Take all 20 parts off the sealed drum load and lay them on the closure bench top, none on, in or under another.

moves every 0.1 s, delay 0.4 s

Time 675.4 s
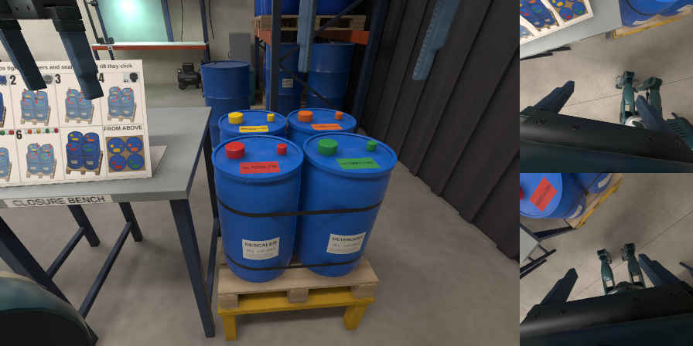C533 R529517320499600500592501461110e556485253 L436526332500600501592500461110e402491268 E523533

hold
R500498500 L500498500
R500494500e500494500 L500494500e500494500
R500488500e500487500 L500488500e500487500
R500482500e500481500 L500482500e500481500
R500477500e499480501 L500477500e501479500
R500474500e498480502 L500473500e502477500
R500476500e499480501 L500476500e501478500
R500479500e500480500 L500479500e500480500
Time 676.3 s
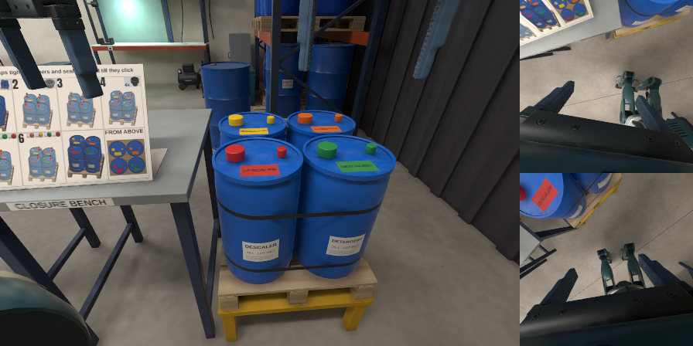C533 R530517320499600500592501461110e555485253 L436525332500600501592500461110e402491268 E523533

R500479500e500480500 L500480500e500480500
R500480500e501480500 L500480500e499480500
R500480500e500479500 L500480500e500479500
R500481500e501479500 L500481500e499480500
R500480500e500479500 L500480500e499480500
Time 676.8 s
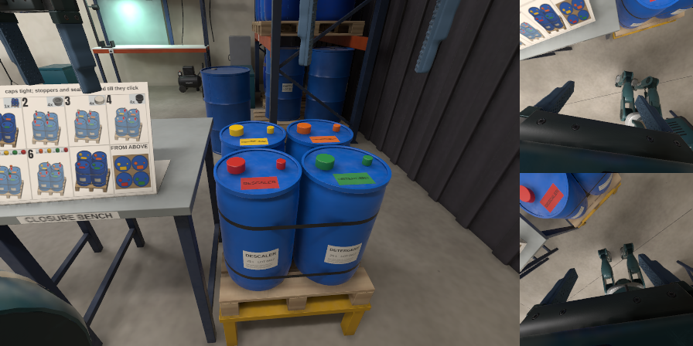C533 R530516320499600500592501461110e555486254 L435524332500600501592500461110e403492268 E523533

R500479500e500479500 L500479500e500479500
R500479500e500479500 L500479500e500479500
R500479500e500479500 L500479500e500479500
R500480500e500479500 L500480500e500479500
R500480500e500479500 L500480500e500479500
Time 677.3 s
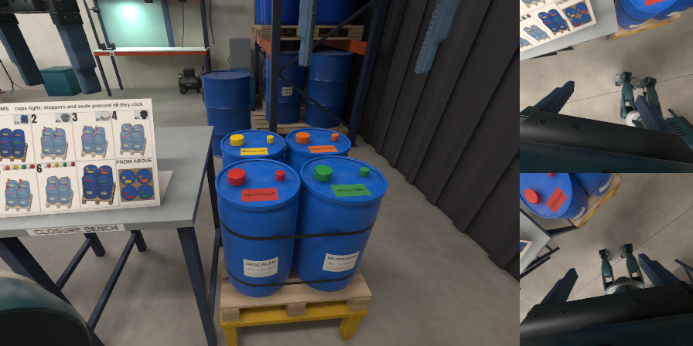C533 R530516320499600500592501461110e555486254 L435524332500600501592500461110e402492268 E523533

R500480500e500479500 L500480500e500480500
R500482500e501479499 L500482500e499480500
R500487500e502479498 L500487500e498483500
R500493500e501487499 L500494500e498490500
L500498500
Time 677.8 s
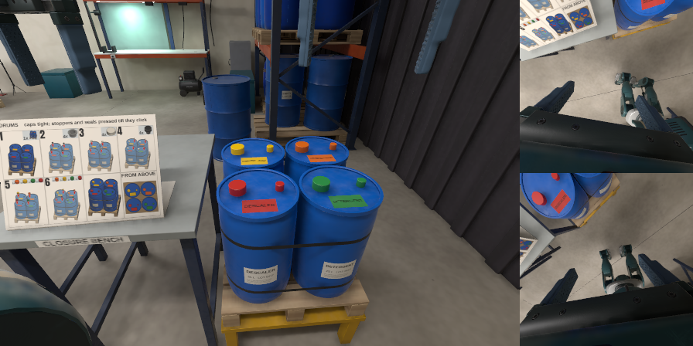C533 R529516320499600500592501461110e555486254 L435524332500600501592500461110e402492268 E523533

hold
hold
hold
R500500500
B502499499
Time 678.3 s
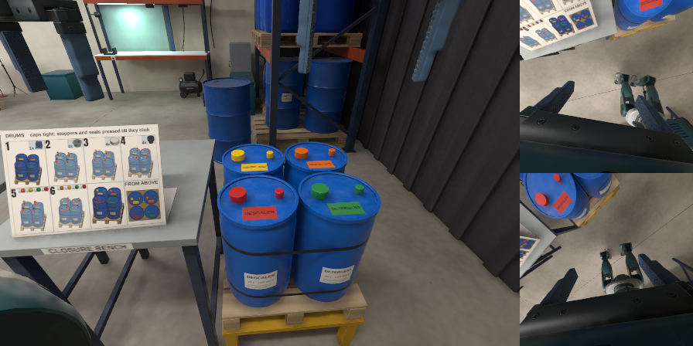C533 R530518320499600500592501461110e556485253 L436526332500600501592500461110e402491268 E523533

B508496496
B515492492
B522487488
B529484485
B535480481
B541477478
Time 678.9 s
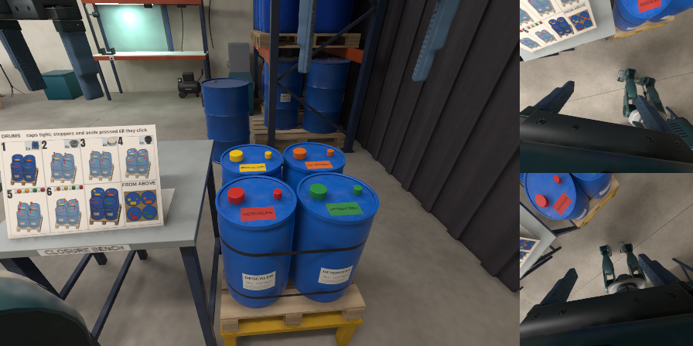C533 R530518320500600500592500461110e556485254 L436526332500600501592500461110e402491268 E523533

B546474475
B551471473
B555468471
B558466469
B560465468
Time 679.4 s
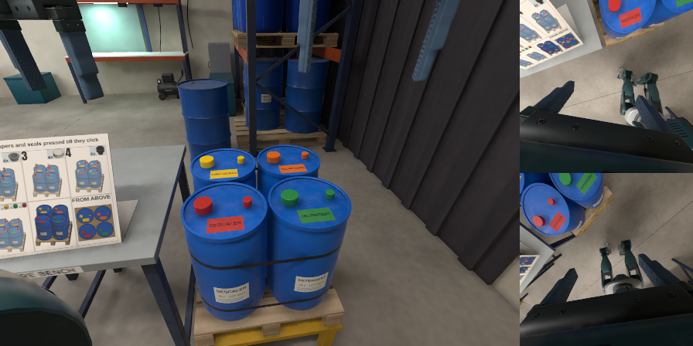C533 R530518320500600500592500461110e553485252 L436526332500600501592500461110e400491265 E523533

B561464467
B562464466
B563464466
B563463466
B561464467
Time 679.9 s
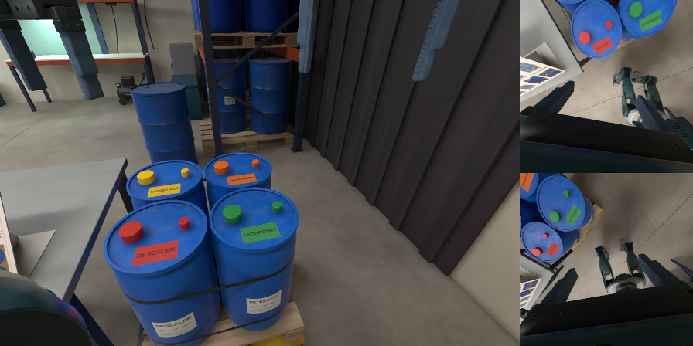C533 R530518320499600500592501461110e552485251 L436526332500600501592500461110e398491264 E523533

B559466468
B556468470
B552470472
B548472474
B542476477
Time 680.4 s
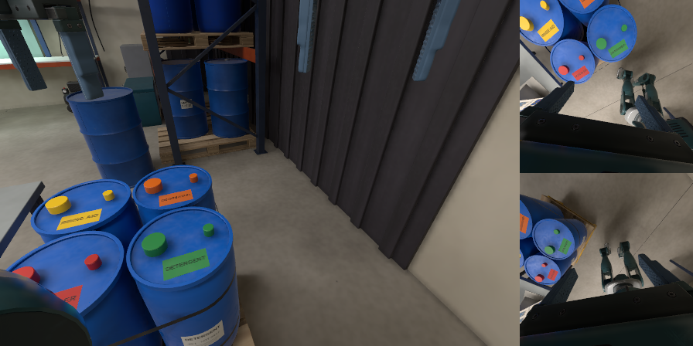C533 R529518320499600500592501461110e555485253 L436526332500600500592500461110e402491268 E523533

B536480481
B531483484
B525486487
B517490490
B510494494
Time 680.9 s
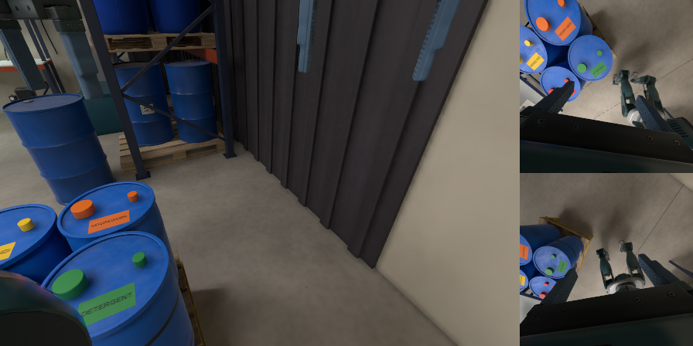C533 R529518320499600500592501461110e553485252 L435526332500600500592500461110e399491266 E523533

hold
B503499502
B505499505
B509497507
B512495509
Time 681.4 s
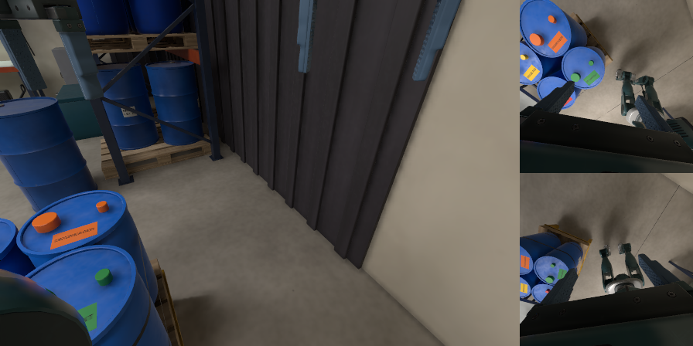C533 R529518320499600500592501461110e555485253 L435526332500600500592500461110e401491268 E523533

B516494512
B520493516
B523492518
B525490520
B528489523
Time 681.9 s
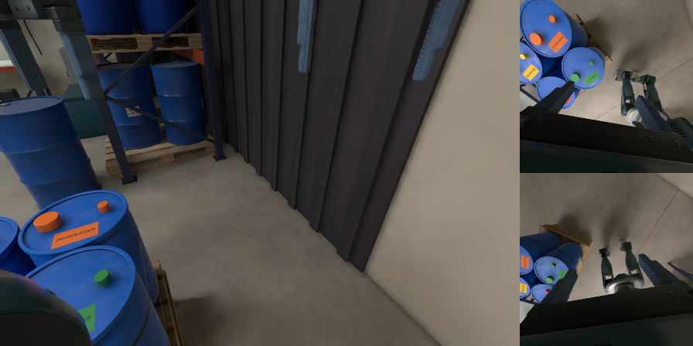C533 R529518320499600500592501461110e555485252 L436526332500600501592500461110e401491268 E523533

B532488526
B536488528
B538487530
B541486533
B544484535
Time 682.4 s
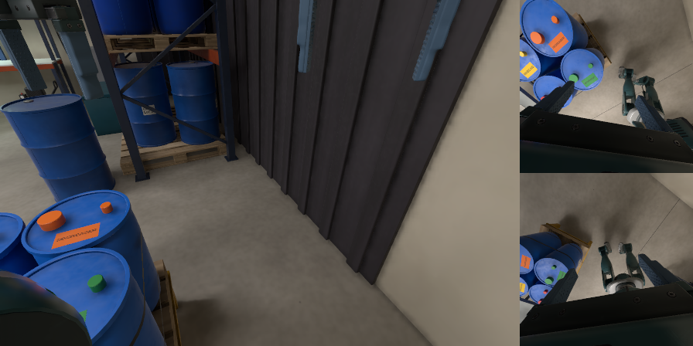C533 R530518320499600500592501461110e555485252 L436525332500600501592500461110e401491268 E523533

B547483537
B549483539
B552482541
B554481543
B556481545
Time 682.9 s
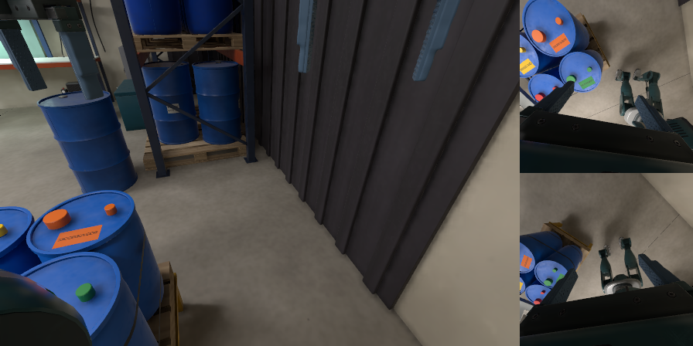C533 R530518320500600500592501461110e554485251 L436526332500600501592500461110e401491268 E523533

B558481547
B561480548
B563479549
B565478551
B566477553
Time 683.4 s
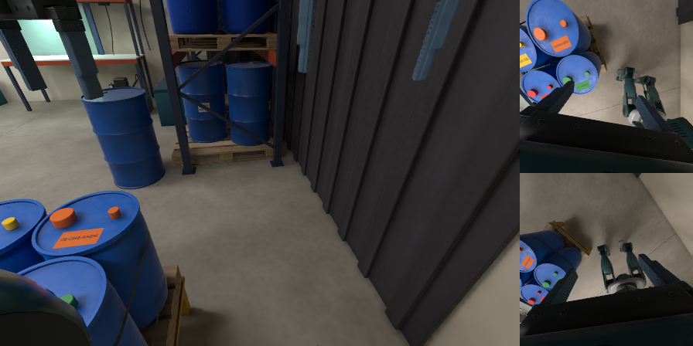C533 R529518320499600500592501461110e555485253 L436525332500600501592500461110e402491268 E523533

B567477554
B569477555
B570477555
B572476557
B573476558
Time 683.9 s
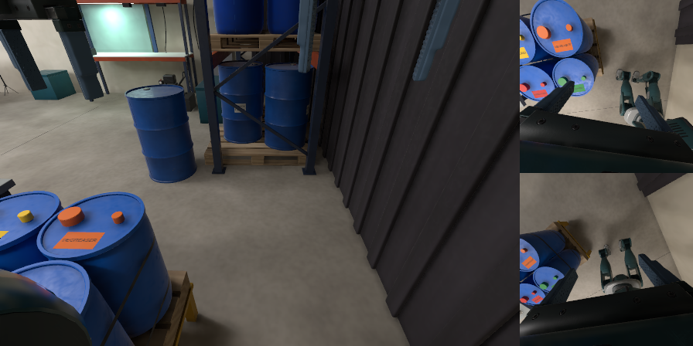C533 R529518320499600500592501461110e555485253 L436526332500600501592500461110e402491268 E523533

B574476559
B574476558
B575476559
B575476559
B575475560
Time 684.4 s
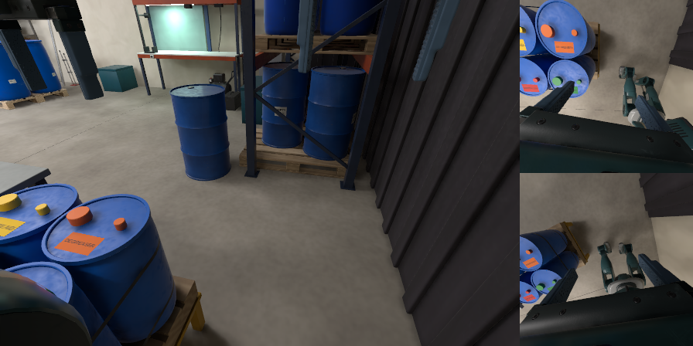C533 R529518320499600500592501461110e553485249 L436525332500600501592500461110e400491267 E523533

B574475559
B574475559
B574476558
B574476558
B574476558
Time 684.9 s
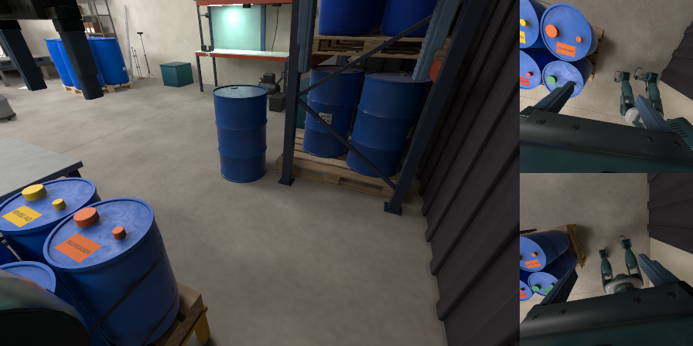C533 R529518320499600500592501461110e555485253 L436526332500600501592500461110e402491268 E523533

B571477557
B570477556
B569477555
B569477554
B567478553
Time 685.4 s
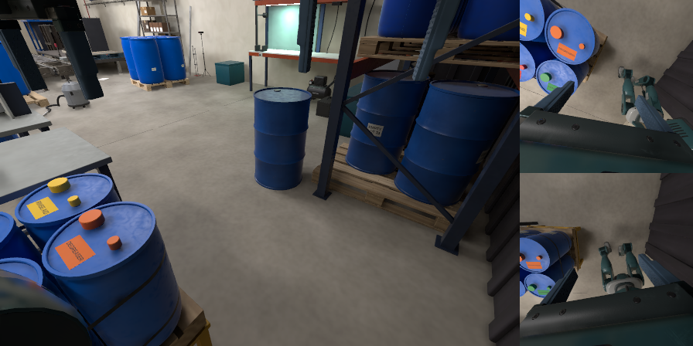C533 R529518320499600500592501461110e553485249 L435526332500600501592500461110e400491267 E523533

B565478552
B563478550
B561479548
B560480548
B557481546
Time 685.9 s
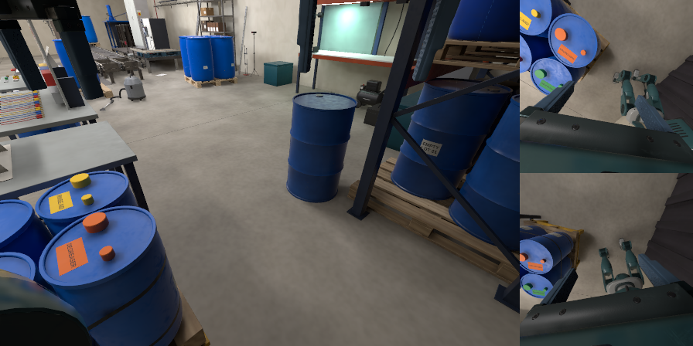C533 R529518320499600500592501461110e553485249 L435526332500600501592500461110e400491267 E523533

B555481543
B552482541
B549483540
B547484538
B545484536
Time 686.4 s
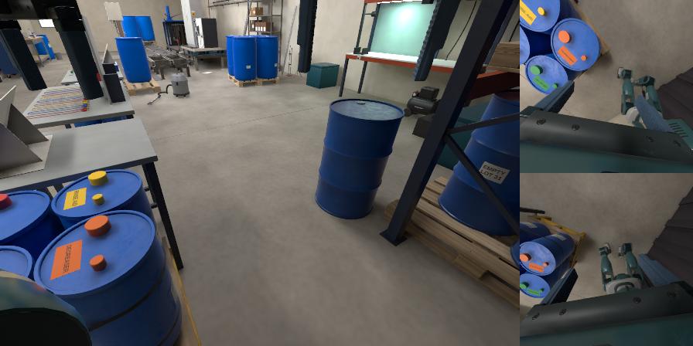C533 R529518320499600500592501461110e554485250 L436526332500600501592500461110e400491267 E523533

B542485533
B539486531
B537487529
B533488526
B530489524
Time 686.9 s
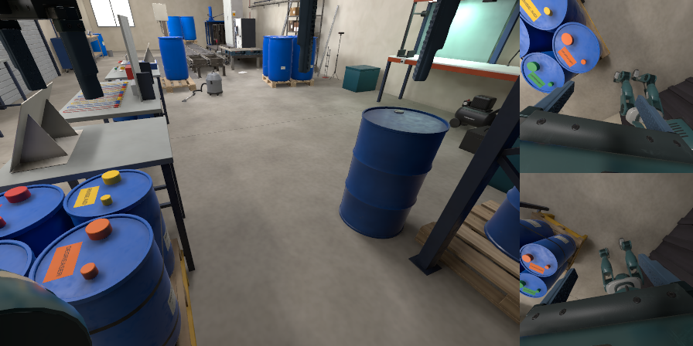C533 R529518320499600500592501461110e556485253 L436526332500600501592500461110e402491268 E523533

B526490521
B523491519
B520493516
B517494513
B513495511
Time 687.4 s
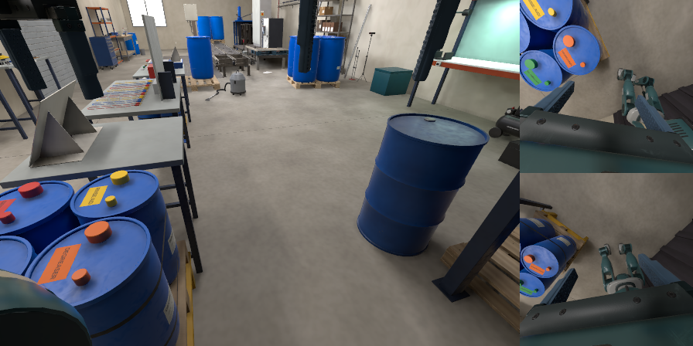C533 R529518320499600500592501461110e555485252 L436526332500600501592500461110e401491268 E523533

B510496508
B507497506
hold
B505499504
B514496512
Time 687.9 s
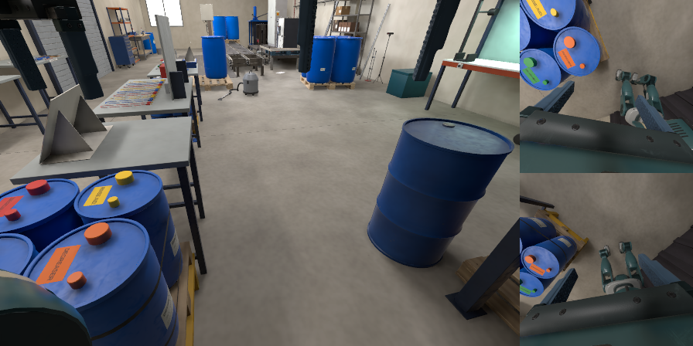C533 R529518320499600500592501461110e555485252 L436526332500600501592500461110e401491268 E523533

B528492524
B542489534
B552488542
B558486548
B561486551
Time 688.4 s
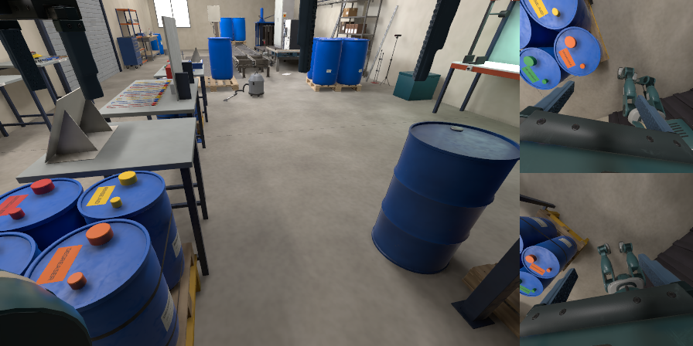C532 R529517320500600501592501461110e555485252 L436525332500600501592500461110e402491269 E523533

B560486550
B557487547
B550488541
B541490534
B528493524
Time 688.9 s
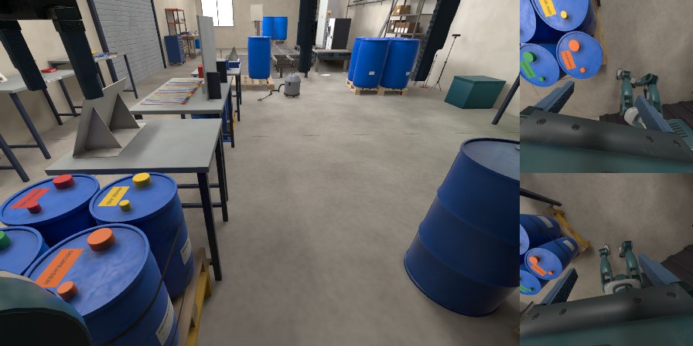C533 R530518320499600500592501461110e554485250 L436526332500600501592500461110e400491267 E523533

B514496512
hold
hold
hold
hold
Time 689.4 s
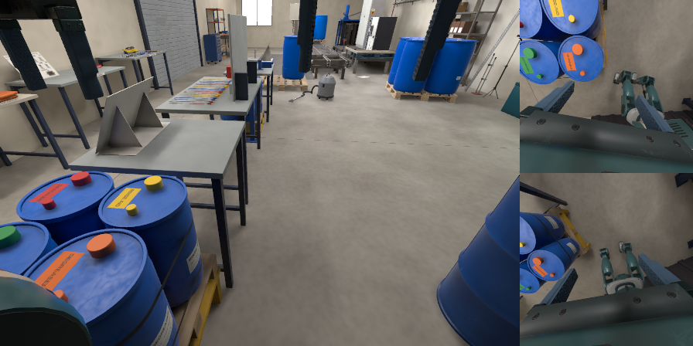C533 R529518320499600500592501461110e555485252 L435526332500600500592500461110e401491267 E523533

hold
hold
hold
hold
hold
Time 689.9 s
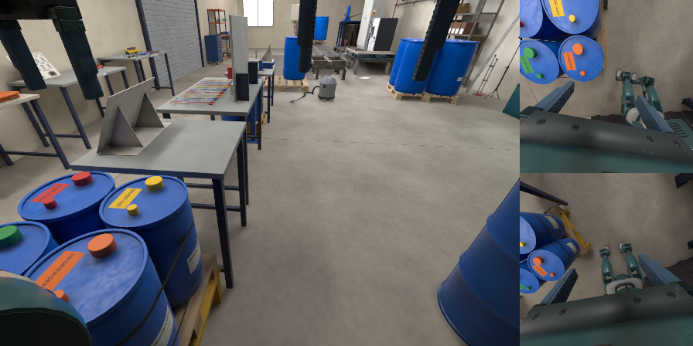C533 R529518320499600500592501461110e555485253 L436526332500600501592500461110e402491268 E523533

E510506
E531521
E555538
E566545
E555537
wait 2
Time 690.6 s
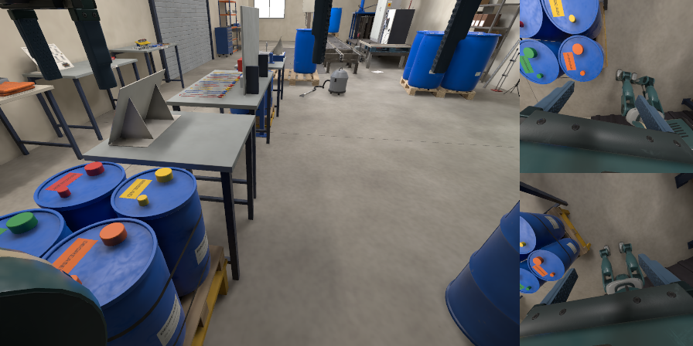C535 R536517318499600500589501455110e557484250 L443525337500600501589500455110e405490275 E527535

hold
hold
hold
hold
hold
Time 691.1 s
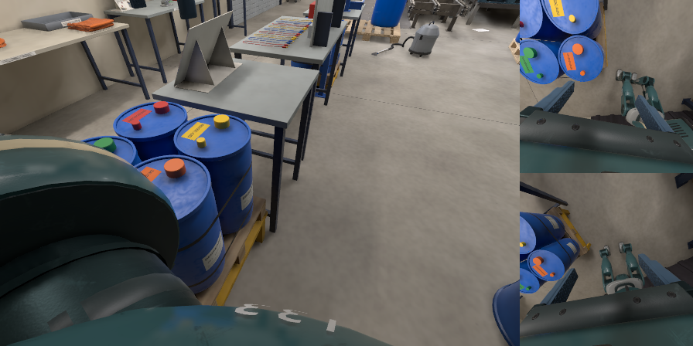C544 R555513309499600500577501436110e561480238 L468521348500600501577500436110e418487296 E540544

B501500501
B506499505
B512497510
B519495515
B525493520
B530492525
B536491530
B541491534
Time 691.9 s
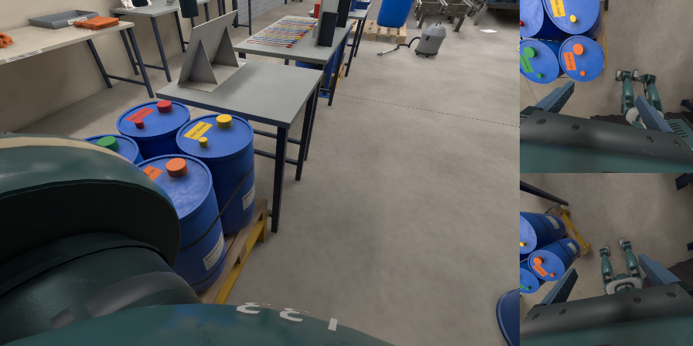C544 R555513309500600500577501436110e560480237 L468521348500600501577500436110e418487296 E540544

B547490539
B551488543
B555487546
B560487549
B563487551
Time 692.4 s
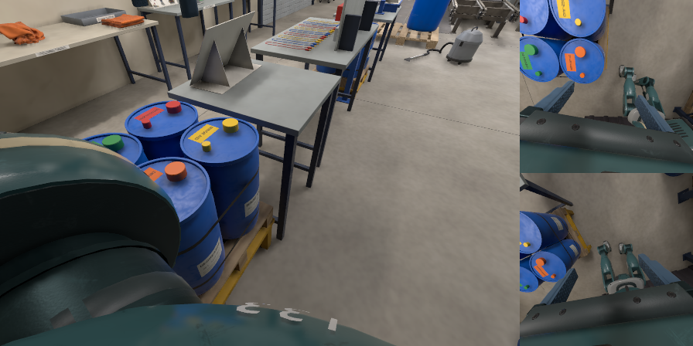C544 R555513309500600500577501436110e559480235 L468521348500600501577500436110e417487296 E540544

B566486554
B569485557
B571485559
B572485559
B573485560
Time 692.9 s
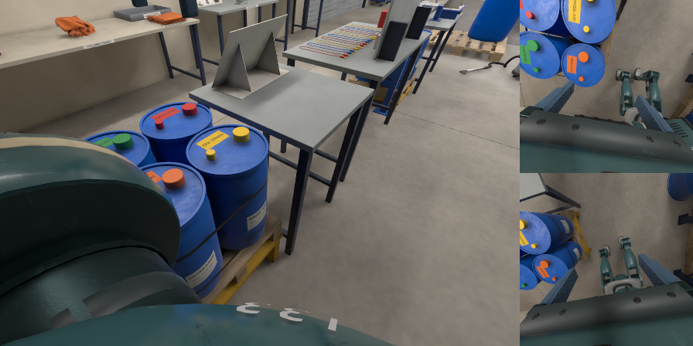C544 R555513309500600500577501436110e561480238 L468521348500600501577500436110e418487296 E540544

B574484561
B574484561
B573484560
B572485559
B570485558
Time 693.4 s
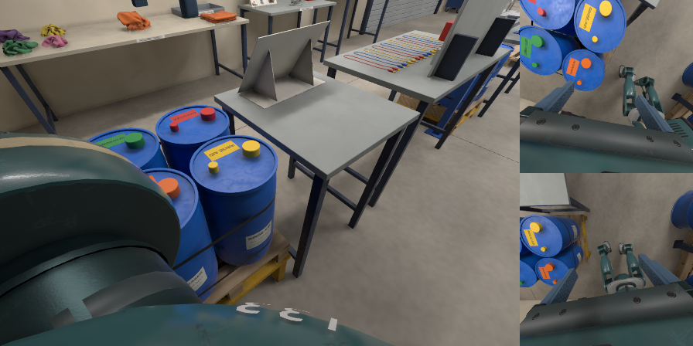C544 R555513309500600500577501436110e558480234 L468521348500600501577500436110e416487296 E540544

B568486556
B566486554
B562486551
B558487548
B555488546
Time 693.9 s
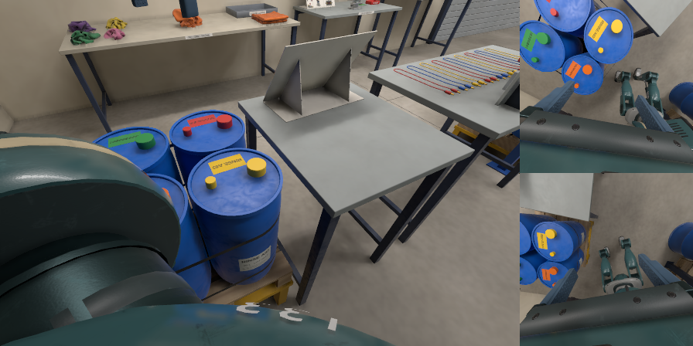C544 R555513309499600500577501436110e560480238 L468521348500600501577500436110e417487296 E540544

B550489541
B546489538
B540490533
B535492529
B529493524
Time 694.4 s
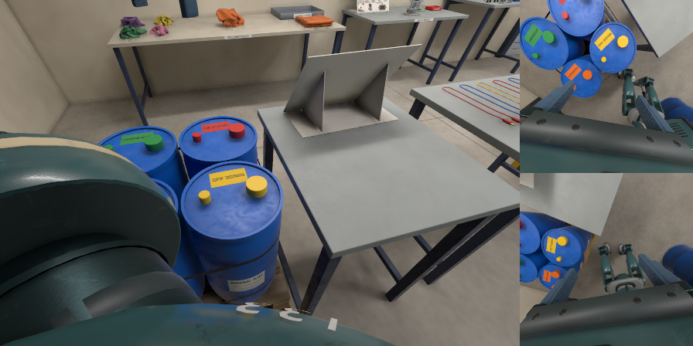C544 R555513309499600500577501436110e560480238 L468521348500600501577500436110e417487296 E540544

B524494520
B517495515
B511497509
B505499504
hold
